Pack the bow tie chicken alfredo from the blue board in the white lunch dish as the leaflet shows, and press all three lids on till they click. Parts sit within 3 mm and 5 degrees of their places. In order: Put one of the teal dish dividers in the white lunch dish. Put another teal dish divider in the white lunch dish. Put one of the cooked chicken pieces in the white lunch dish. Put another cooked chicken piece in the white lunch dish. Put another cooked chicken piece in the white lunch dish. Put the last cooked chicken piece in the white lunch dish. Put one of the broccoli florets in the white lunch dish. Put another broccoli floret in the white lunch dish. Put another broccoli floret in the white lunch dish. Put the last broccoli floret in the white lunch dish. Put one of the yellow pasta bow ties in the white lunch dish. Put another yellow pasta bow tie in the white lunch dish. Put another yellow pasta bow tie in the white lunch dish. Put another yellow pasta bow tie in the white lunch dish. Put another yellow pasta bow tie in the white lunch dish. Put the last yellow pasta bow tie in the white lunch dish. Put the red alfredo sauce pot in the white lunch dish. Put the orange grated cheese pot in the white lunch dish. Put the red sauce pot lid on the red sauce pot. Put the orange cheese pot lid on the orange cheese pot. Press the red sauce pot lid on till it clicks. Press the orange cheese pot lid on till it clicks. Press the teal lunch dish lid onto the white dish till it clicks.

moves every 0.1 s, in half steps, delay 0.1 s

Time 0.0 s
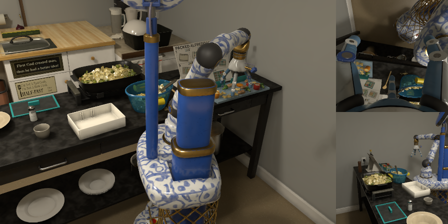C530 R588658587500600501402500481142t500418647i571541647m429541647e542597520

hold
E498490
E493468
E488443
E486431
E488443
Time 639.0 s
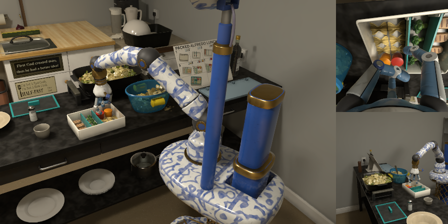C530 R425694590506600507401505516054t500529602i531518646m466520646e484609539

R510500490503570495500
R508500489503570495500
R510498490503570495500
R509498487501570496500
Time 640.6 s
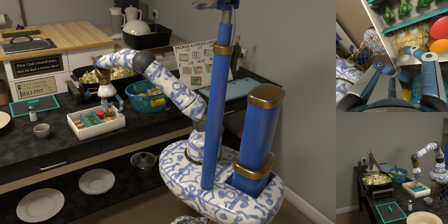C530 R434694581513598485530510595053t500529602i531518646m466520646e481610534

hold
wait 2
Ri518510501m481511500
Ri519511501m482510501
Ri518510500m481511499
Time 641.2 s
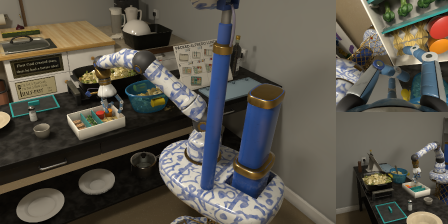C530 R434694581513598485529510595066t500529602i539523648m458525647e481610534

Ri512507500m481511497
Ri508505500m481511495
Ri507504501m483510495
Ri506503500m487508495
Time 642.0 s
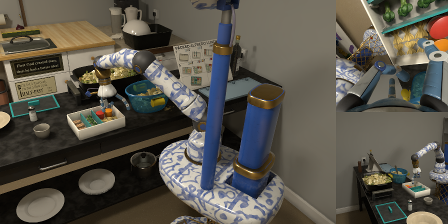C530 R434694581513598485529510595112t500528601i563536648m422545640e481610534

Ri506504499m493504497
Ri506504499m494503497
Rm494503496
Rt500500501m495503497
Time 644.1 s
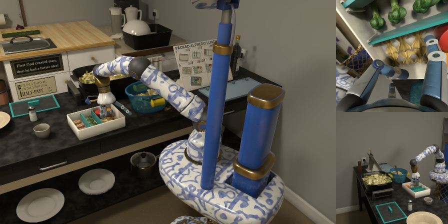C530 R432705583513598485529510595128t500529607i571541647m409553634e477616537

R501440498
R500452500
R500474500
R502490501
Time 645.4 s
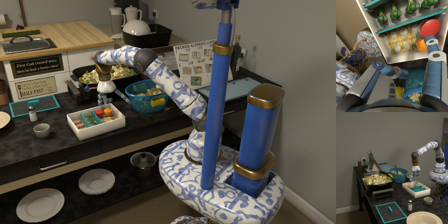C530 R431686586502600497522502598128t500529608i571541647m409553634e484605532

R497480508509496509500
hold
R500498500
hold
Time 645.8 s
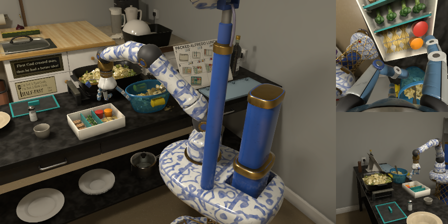C530 R431684587500600500521500598128t500529608i571541647m409553634e486602530

hold
B502501501
B508503502
B514505503
B514504503
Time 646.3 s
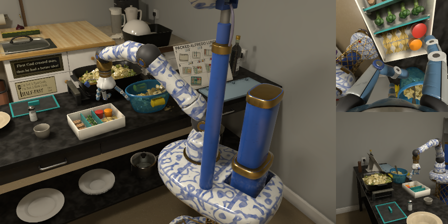C530 R427684587500600500520500598128t500529608i571541647m409553634e483602531

hold
hold
hold
hold
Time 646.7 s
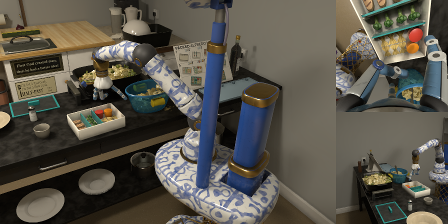C530 R425684587500600500520500598128t500529608i571541647m409553634e481602531

hold
hold
R511524523490506490500
R521546542480512480500
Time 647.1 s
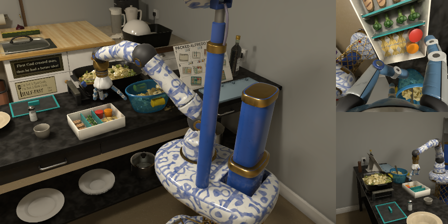C530 R427687590504600495523504597128t500529608i571541647m409553634e480605534

R522550548480512480500
R519538536485510484500
R511520518
R503508507497502498500
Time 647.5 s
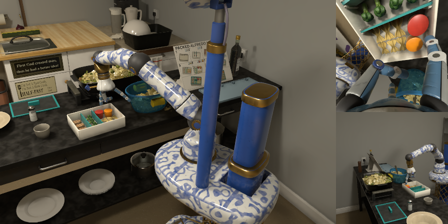C530 R430694596513598486529510595128t500529608i571541647m409553634e475617545

R501500498
hold
hold
hold
R492498484500524500500
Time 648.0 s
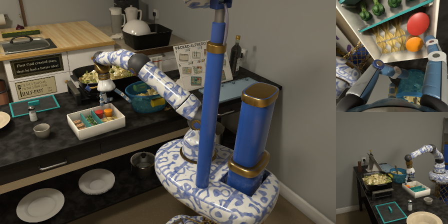C530 R430694596513598485529510595128t500529608i571541647m409553634e475617545

R484500468500550500500
R481500459500564500500
R482498460500570500500
R482498460500574500500
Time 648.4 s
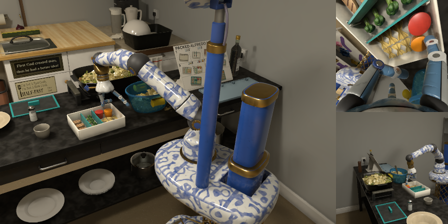C530 R427694589507598481561510579128t500529608i571541647m409553634e475614541

R484500461500570500500
R486500465499556502500
R488498472499540502500
R493498485500520500500
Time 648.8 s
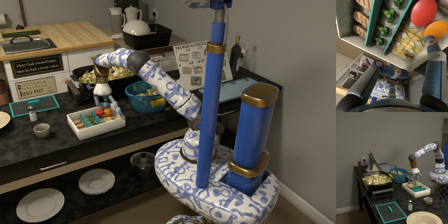C530 R423694582497598480589511543128t500529608i571541647m409553634e476609534

R496500495
R500500500
hold
hold
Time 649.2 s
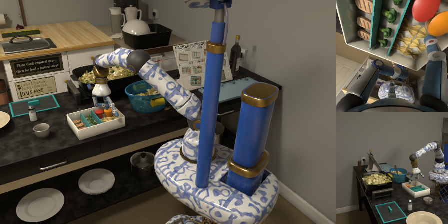C530 R423694580496598480592511538128t500529608i571541647m409553634e476609534

hold
R500530500
R501558498
R500560500503500500500
R502542501
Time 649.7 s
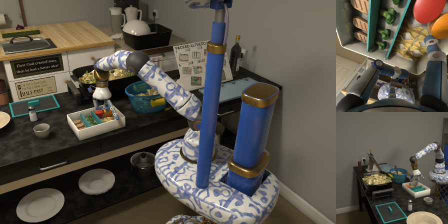C530 R423702580497598480592511539128t500529608i571541647m409553634e474612534

R501522506
R498508513
R498500516
R499498514
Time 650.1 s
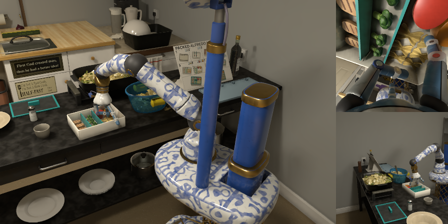C530 R422706582497598481592511539128t500529608i571541647m409553634e473614536

R499500509
R499500502
hold
R501494496
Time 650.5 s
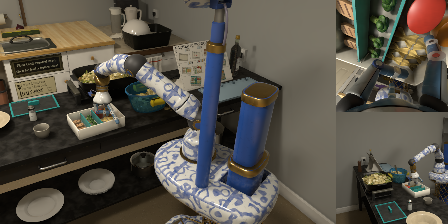C530 R422706583497598481592511539128t500529608i571541647m409553634e472615537

R501470496
R502444497e510480490
R501440498e509484491
R500456500e508488496
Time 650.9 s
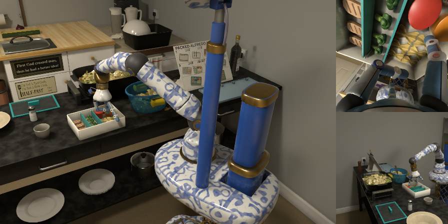C530 R422698583496598481592511539128t500529608i571541647m409553634e474611535

R500476500e504494501
R500490500e502498501
Re499502502
hold
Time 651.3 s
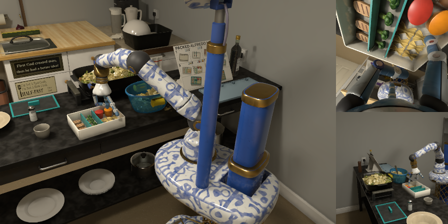C530 R422694583496598481592511539128t500529608i571541647m409553634e475610534

hold
hold
R495500514503480500500
R487500528506458499500
R483500534507444500500
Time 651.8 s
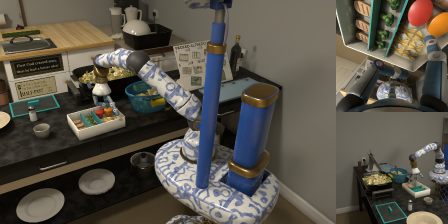C530 R422694584499598482587510548128t500529608i571541647m409553634e474613537

R482502531510438503500
R483502530512436504500
R484500528512436504500
R486500529511436505500
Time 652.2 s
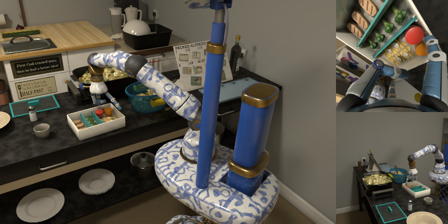C530 R418694591504599490557506582128t500529608i571541647m409553634e472618541

R486500529510436507500
R485500531510438507500
R485500531507440507500
R486500527505452506500
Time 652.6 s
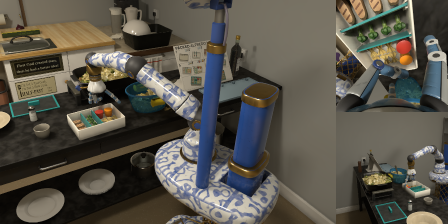C530 R415694598502600499514501599128t500529608i571541647m409553634e472620544

R492500521504470505500
R495500511502484504500
hold
hold
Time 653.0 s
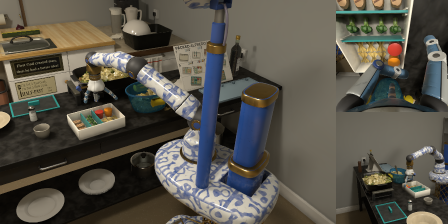C530 R413694602499600501494499600128t500529608i571541647m409553634e473621546

hold
hold
Rt500505511i466483510m533480520
Rt500506519i445473509m570459523
Rt500504519
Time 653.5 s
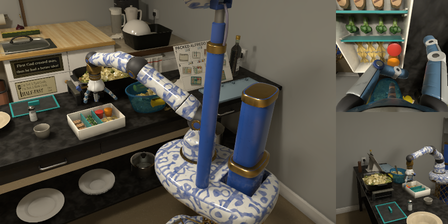C530 R413694602499600501494499600108t500531615i557534653m423544645e473621546

hold
Rt500497506
Rt500501500i493496499m511493498
Rt500501499i495497499m508495498
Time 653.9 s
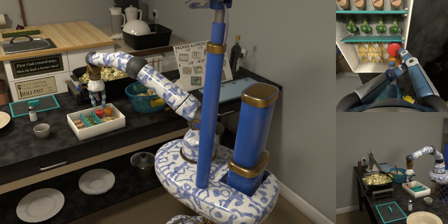C530 R413694602499600501494499600037t500532632i517515656m478512657e473621546

hold
hold
R500518500
R499536502
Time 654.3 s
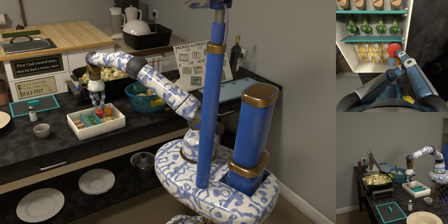C530 R413696602499600501494499600030t500534630i513512655m485508655e473621546

R499536502
R500524500
R501516498
R498516499
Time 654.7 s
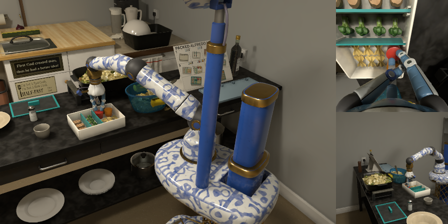C530 R413701602499600501494499600030t500534630i513512655m485508655e472623546

R498522499
R498526499i499500500m501500500
hold
R498526499
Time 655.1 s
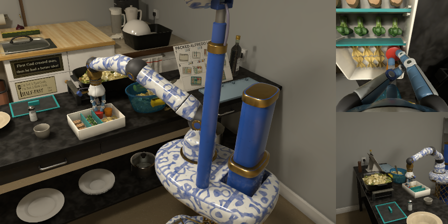C530 R413701602498600502494497600029t500534630i512511655m485507655e472623546

Ri500501500
Rm501501500
Ri500502501m501502500
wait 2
R504494501i501503500
